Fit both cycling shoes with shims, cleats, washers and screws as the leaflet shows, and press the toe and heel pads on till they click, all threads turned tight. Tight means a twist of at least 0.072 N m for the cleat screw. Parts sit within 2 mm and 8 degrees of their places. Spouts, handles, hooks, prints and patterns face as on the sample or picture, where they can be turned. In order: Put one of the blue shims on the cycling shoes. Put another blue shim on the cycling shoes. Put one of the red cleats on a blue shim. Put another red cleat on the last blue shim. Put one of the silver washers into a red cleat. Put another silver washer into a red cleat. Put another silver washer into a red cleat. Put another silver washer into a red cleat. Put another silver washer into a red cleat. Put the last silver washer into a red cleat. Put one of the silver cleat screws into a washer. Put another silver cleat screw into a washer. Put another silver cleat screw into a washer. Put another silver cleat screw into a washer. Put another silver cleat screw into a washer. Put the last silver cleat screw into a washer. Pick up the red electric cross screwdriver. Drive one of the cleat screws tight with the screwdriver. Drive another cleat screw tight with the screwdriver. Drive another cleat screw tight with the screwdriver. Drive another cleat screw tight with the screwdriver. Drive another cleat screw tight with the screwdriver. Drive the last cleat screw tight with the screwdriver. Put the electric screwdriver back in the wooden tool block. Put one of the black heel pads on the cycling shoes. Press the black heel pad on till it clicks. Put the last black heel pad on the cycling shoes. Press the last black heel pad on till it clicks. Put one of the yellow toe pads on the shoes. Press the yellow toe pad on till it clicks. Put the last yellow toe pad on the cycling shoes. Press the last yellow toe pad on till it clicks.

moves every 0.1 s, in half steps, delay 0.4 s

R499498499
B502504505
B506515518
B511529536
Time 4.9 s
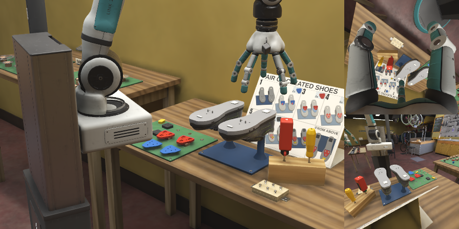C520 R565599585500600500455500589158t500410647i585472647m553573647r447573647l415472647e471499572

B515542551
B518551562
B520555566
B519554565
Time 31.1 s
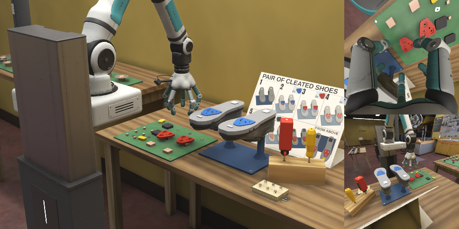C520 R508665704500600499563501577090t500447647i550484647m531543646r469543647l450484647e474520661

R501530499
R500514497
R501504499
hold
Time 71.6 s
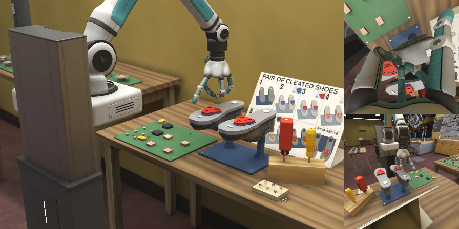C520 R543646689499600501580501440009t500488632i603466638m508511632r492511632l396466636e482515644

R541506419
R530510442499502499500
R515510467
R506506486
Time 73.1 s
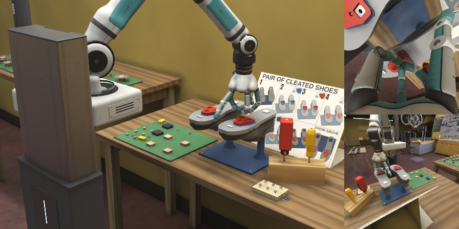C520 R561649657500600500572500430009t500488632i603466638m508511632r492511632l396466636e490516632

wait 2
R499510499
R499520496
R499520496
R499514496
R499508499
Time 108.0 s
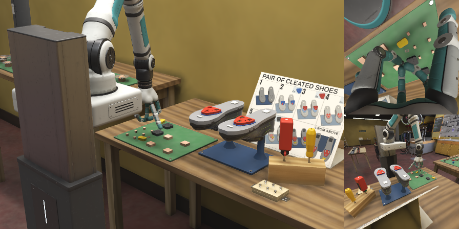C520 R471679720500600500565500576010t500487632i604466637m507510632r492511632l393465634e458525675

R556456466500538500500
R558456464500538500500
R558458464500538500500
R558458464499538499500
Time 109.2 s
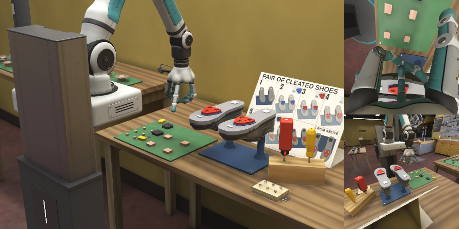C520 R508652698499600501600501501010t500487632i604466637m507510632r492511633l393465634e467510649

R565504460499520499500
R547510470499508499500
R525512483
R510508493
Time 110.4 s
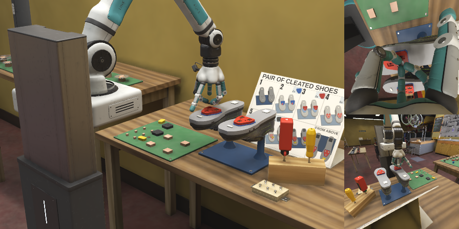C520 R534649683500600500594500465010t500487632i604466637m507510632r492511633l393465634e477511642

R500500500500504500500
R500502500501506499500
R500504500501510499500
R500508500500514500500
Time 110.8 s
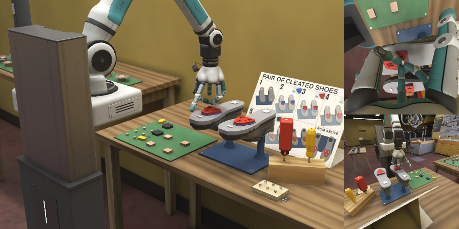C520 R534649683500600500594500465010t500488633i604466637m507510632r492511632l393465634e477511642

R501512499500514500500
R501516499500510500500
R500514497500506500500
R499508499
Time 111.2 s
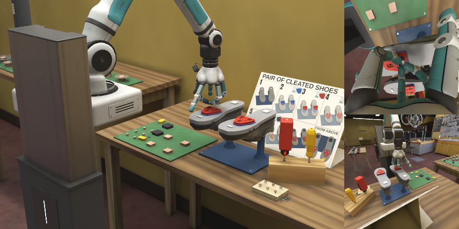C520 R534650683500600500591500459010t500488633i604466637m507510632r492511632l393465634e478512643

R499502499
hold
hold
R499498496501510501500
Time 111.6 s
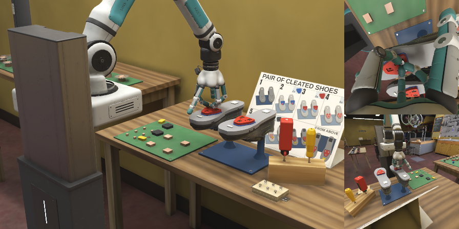C520 R534653684500600500589500454010t500488633i604466637m507510632r492511632l393465634e480513644

R499496496501518501500
R500498497500514500500
hold
R499502499
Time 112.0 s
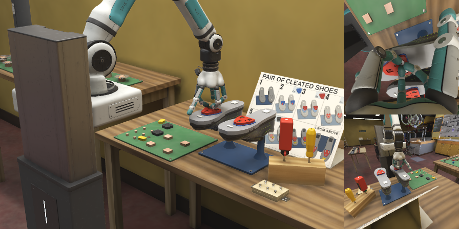C520 R534653684500600500587500451010t500488633i604466637m507510632r492511632l393465634e480513644

hold
hold
Rt500501499r500498499
Rr500499500
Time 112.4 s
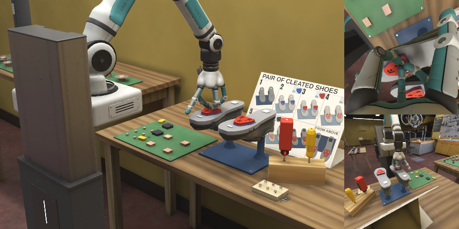C520 R534653684500600500584500446010t500488633i604466637m507510632r492511632l393465634e480513644

Rt500499500r500501500
Rm501501500
Rt500498500r499501500
Rm501502500r499502500
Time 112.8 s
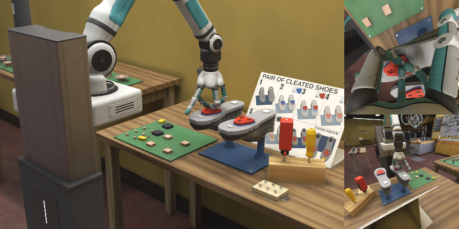C520 R534653684500600500584500446010t500488632i604466637m507510632r492511632l393465634e480514644

R500498497t500496500m502503500r497504500
Rt500494500m503504500r496505500
Ri501500500r497503500
Ri505498496l497499498
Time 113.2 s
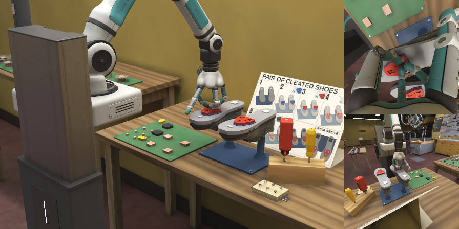C520 R534653684500600500584500446012t500486632i604466637m508511632r492512632l393465634e480514644

Rt500500501i506498495r500500501l496499496
Ri506498494l496499496
Ri504499497l496499497
Ri504499496
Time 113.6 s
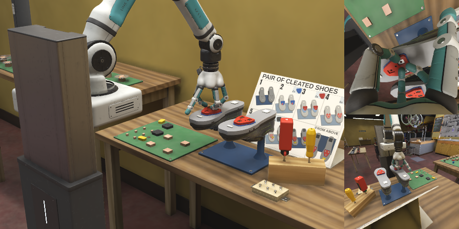C520 R534653683500600500584500446022t500480632i606466636m511515632r489516632l392465634e480514644

Rr500499500
R499498499
R499488499
R496476499
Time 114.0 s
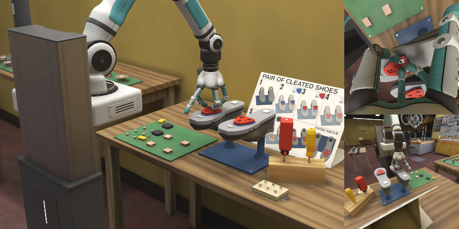C520 R534653683500600500584500446022t500481633i609465633m511515632r489516633l388464630e480513644

R469474503500494500500
R438478509500486500500
R418484512501468499500
R411490513500450500500
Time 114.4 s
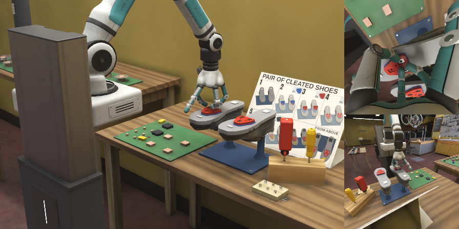C520 R534652684500600500584500446021t500481633i612464630m511515632r489515633l388464629e479513644

R415494512500442500500
R422496510501438501500m500500501
R424498509500438503500
R425498510499438501500i501500499
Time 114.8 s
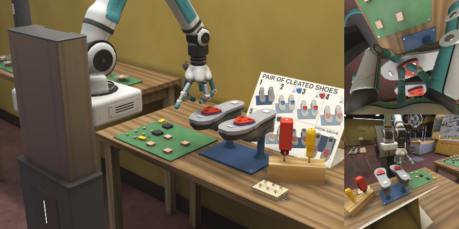C520 R518648686501600500594499466021t500481633i612464630m511515632r489515633l388464629e469507642

R425498510500438500500
R425498510501438501500
R425500510501438501500
R426500512501438501500
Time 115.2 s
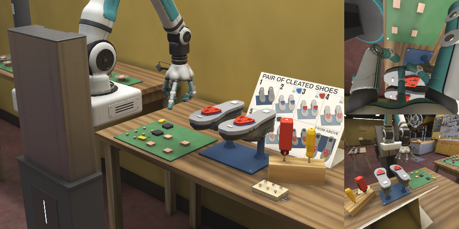C520 R501647689500600500599500512022t500481633i612464629m511515633r489515633l388464629e461504641

R426502512500438503500
R427506514499438501500
R428512519500438500500
R432516523501440501500
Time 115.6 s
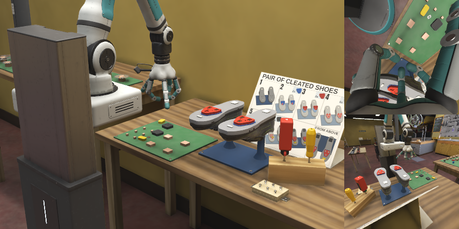C520 R487648692501600500586499550022t500481633i613464629m511515633r489515633l388464629e456503640

R438522528501440501500
R445528533500438503500
R458538540500438503500
R473546544501438501500
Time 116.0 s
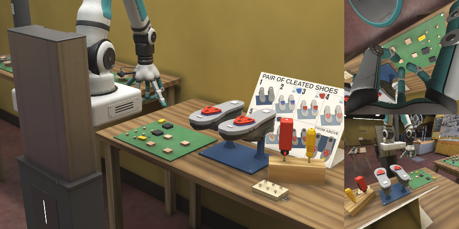C520 R470650697500600500550500587021t500481633i613464629m511515633r489515633l388464629e449503643

R493554544500438500500
R510556544500438500500
R520556542501438501500
R527554541503438500500
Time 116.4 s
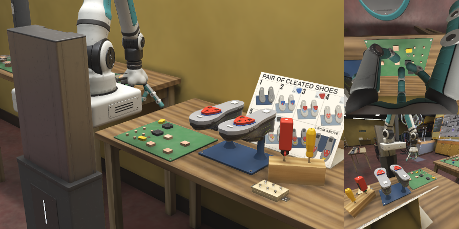C520 R460658705500600500506501600021t500481633i613464629m511515633r489515633l388464629e448508655

R527554538503438500500
R527558538500438500500
R530566538500442500500
R528574537503450500500
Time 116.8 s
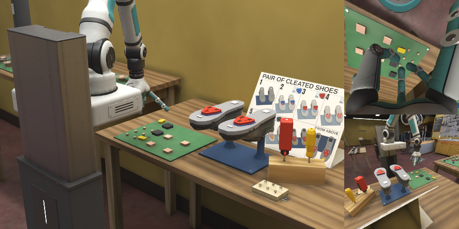C520 R463669714500600499466501594021t500481633i613464629m511515633r489515633l388464629e451515666

R521566527503468500500
R513552516501486499500
R504532507
R500516500
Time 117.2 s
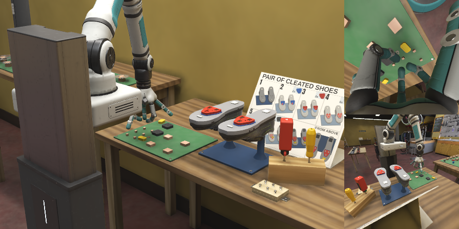C520 R469683723500600499429500571021t500481633i613464629m511515633r489515633l388464629e456527678

hold
hold
hold
R501510499
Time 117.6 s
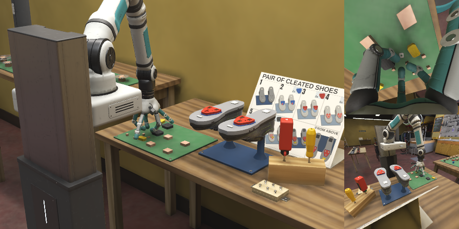C520 R471694726500600500422500563021t500481633i613464629m511515633r489515633l388464629e459538685

R501520499
R500530497
R501532499
R500528497
R500518497
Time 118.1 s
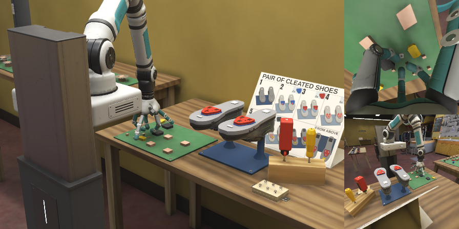C520 R471694726500600500422500563021t500481633i613464629m511515633r489515633l388464629e460539686

hold
R500506497r500501500
Rt500503500m498498500r502498500
Rt500504501m497497501r503497501
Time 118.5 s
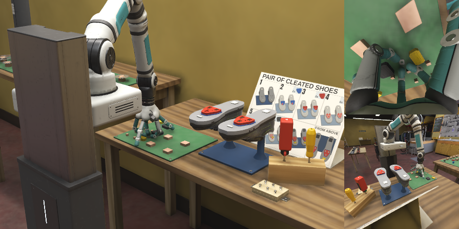C520 R472702726500600499422500563021t500481633i613464629m511515633r489515632l388464629e461544689

Rt500504501
Rt500504501m498497501r502497501
Rt500504501m498497501r502497501
Rt500501500i499500502m500499500r500499500l501500501
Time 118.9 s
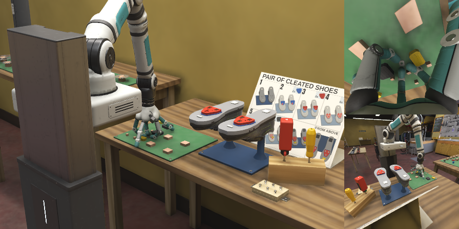C520 R472702726500600500422500563020t500482632i613464629m510514632r489515632l388464629e461545689

Ri497500503l503501503
Ri496501504l504501503
Ri494502505l503501503
Rl502501502
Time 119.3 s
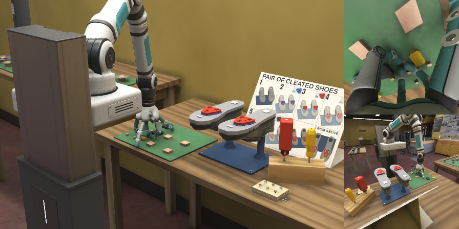C520 R472702726500600500422500563011t500487633i613464629m508511632r492511632l388464629e461545689

Ri496501503l504501503
R500500497i497501503l502501501
R500492497
R504472493t500501499m499499499r501499499l504501503
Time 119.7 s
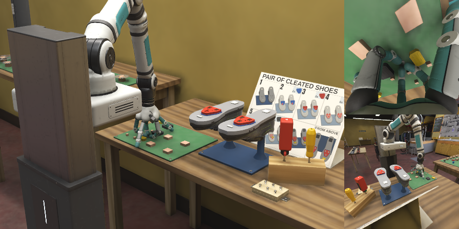C520 R472702726500600500422500563011t500487632i609464632m508511632r492511632l391464632e461545689

R510442487500502500500i501500499
R521422479500512500500
R532412467500526500500l502501502
R542410460500534500500
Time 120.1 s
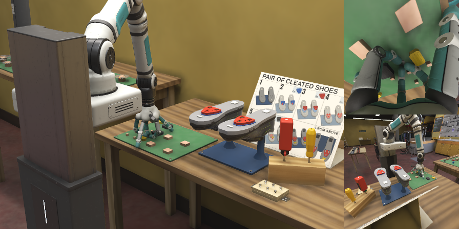C520 R472701726500600500422500563011t500487632i606466636m508511632r491511632l393465634e461543688

R547412456499536501500m499499500
R549418456499538501500
R549420456500540500500
R549422453500538500500
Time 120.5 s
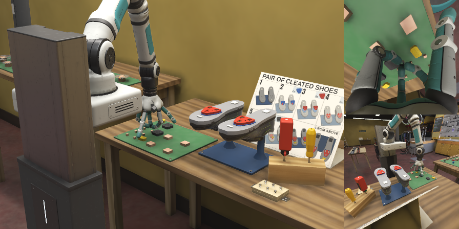C520 R476687722500600500429500570011t500487632i604466637m508511632r491511632l396466636e461532680

R554426449500538500500
R558430448499538499500
R561436445499538499500
R563444442500538500500
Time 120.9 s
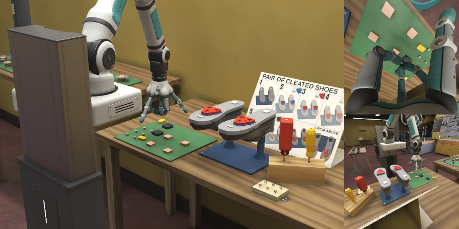C520 R487667712500600500454500589011t500487632i604467637m508511633r492511632l396467637e464516662

R568452438500538500500
R572464433497538500500
R576478432497538500500
R578490430500538500500
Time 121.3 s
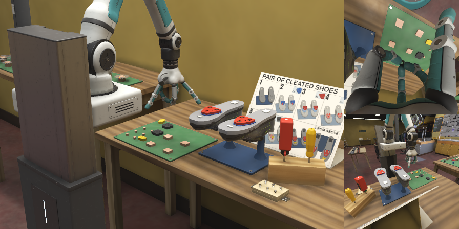C520 R498654702500600500478500597011t500487632i604467637m508511633r492511632l396467637e464510652

R578498428500534500500
R569504436499524499500
R554510449499512499500
R532512467
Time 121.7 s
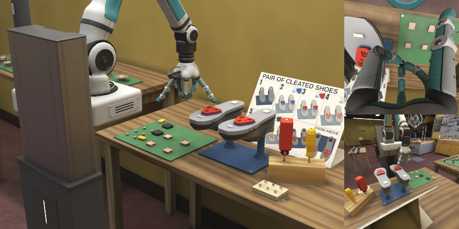C520 R513646689499600500506500600011t500487632i604467637m508511633r492511632l396467637e466507642

R516510484
R506504494
hold
hold
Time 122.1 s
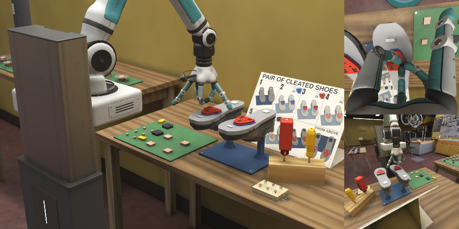C520 R529648675499600500525500597011t500487632i604467637m508511633r492511632l396467637e474508638

R499500499
hold
hold
hold
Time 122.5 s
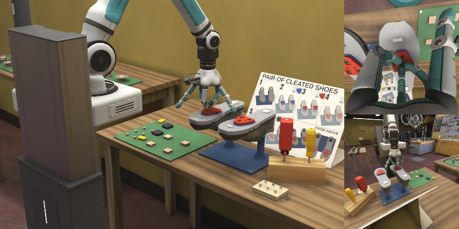C520 R530649674499600500524500597011t500487632i604467637m508511633r492511632l396467637e475509638

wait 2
R499498499500498500500
R499500499501494499500
R500504497501488499500
R500508497500484500500
R499512499500484500500
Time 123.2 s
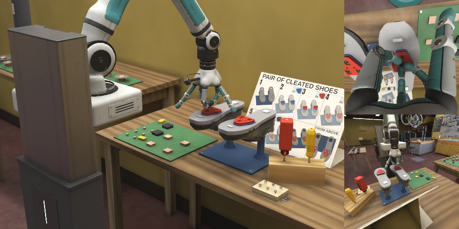C520 R530649674500600500524500597011t500487632i604467637m508511633r492511632l396467637e475509638

R499516499500488500500
R497514497
R500510497500498500500t500501500m498499498
hold
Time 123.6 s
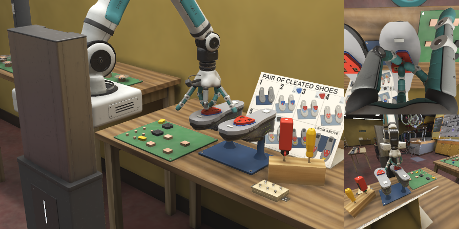C520 R530650674500600500515500599011t500487632i604467637m508511633r492511632l396467637e475509638

hold
hold
Ri502499499m500499500r501500500
Rt500500499i501500500m500500501r500500501
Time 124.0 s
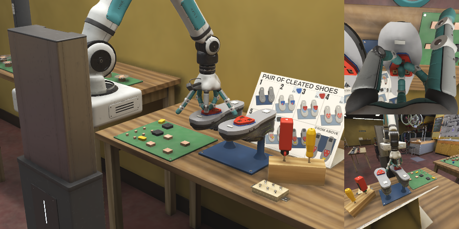C520 R530653674500600500511500599011t500487632i604467637m508511632r492511632l396467637e477510639

Rt500499500m500501500r500501500
Rm501501500r499501500
Rt500496501i502499498m502503500r498503500l497499498
Rt500495500i505498495m503504500r497503500l494498495
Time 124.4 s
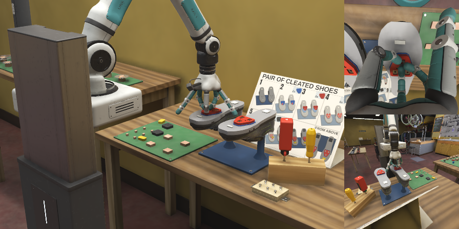C520 R530653674500600500511500599011t500487633i605466636m507511632r492512632l396467637e477510639

Ri504498496l493498494
hold
Ri504498497
hold
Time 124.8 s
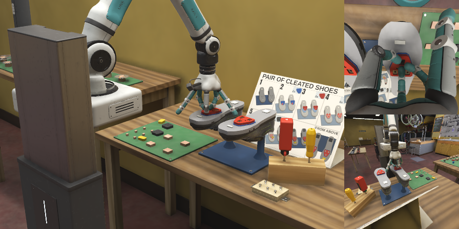C520 R530653674500600500511500599017t500483633i604466637m509513632r490514632l393465635e477510639

Ri510497491l496498496
Ri508498493
hold
Rl496499496
hold
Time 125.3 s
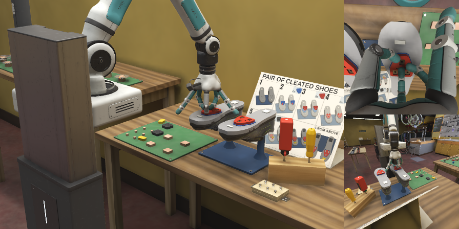C520 R530653674500600500511500599021t500481632i606465635m510515632r489515632l391465633e477510639

R499492499l497499497
R499482499t500501499i499500501m500499499r501499499l499500499
R507470484t500501500i500500499m500499500r501499500l497499497
R523462460i499500500l498499498
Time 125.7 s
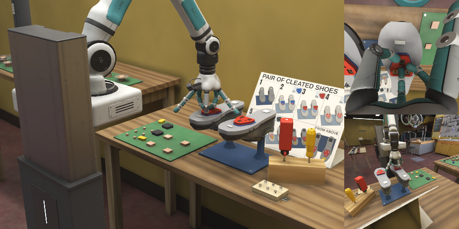C520 R530653674500600500511500599021t500481632i613464629m510515632r489515632l390464632e477510639

R538464433500502500500t500501500i498500501r501500500l499500499
R551474415500504500500i499500501m499499500r501499500l501500500
R558486405500504500500t500500501i504499496m500501500r500500501l497499497
R561492402500504500500t500501500i504499496m499499500r501499500l497499497
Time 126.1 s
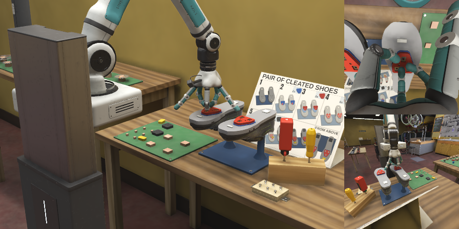C520 R531649672500600500511500599020t500482632i611464631m511514632r489514632l390464632e476509638

R559498401500504500500t500501499i502500498l498499498
R561502402499506499500t500501499i504499496m500500501l496499496
R562510404499506499500t500500501i504499497l496499496
R565516406499504499500t500500501l496499497
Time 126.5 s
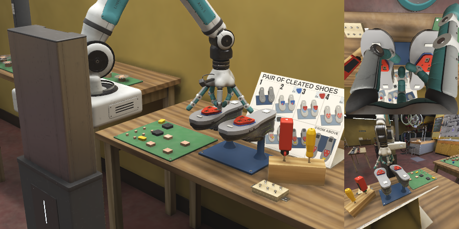C520 R542644654500600501513500599019t500483632i609465633m510514632r490514633l392465634e477507630

R565528412499504499500
R566540419499506499500i503499497l496499496
R566552428l497499497
R566564439499504499500
